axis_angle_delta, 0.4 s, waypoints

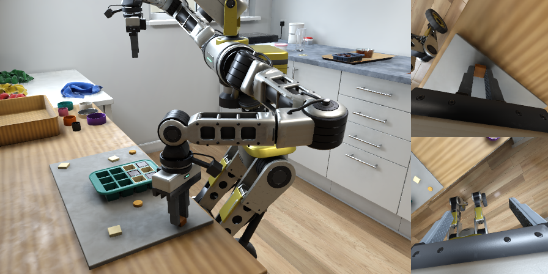R 353 -196 297, 0 0 -100, 0 -100 0, 110. L 258 455 31, 0 0 -100, 67 74 0, 22. Base. Camera 298 1092 480, -14 -91 -38, -99 16 -1

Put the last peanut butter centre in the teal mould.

left position: 0.8 -1.4 3.4; rotation: -0.63 0.52 -0.58 0.1; gripper: 2.1
